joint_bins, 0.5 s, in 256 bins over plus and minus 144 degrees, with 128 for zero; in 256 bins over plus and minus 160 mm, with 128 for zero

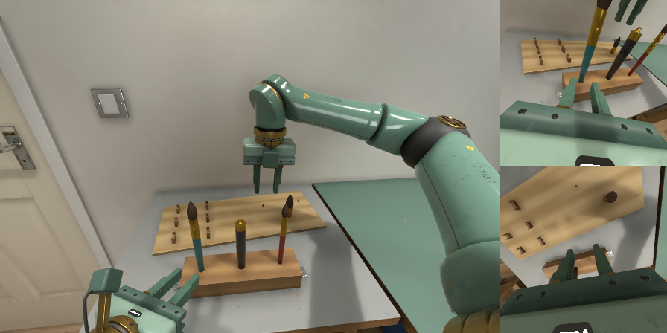R joints 127 62 -96 101 -121 124 33, 514 -347 982, 2 1 -100, -60 -80 -2, 35. L joints 75 24 -81 127 31 -62 -109, 465 -107 904, 51 -79 -35, -84 -55 1, 27. Torso joints 194. Base. Head -38 27. Camera 205 -56 1255, 70 -55 -46, -61 -79 0

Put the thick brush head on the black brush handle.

128 134 123 120 127 123 94 93 127 117 127 126 128 117 133 84 128 128 128 128 128 128
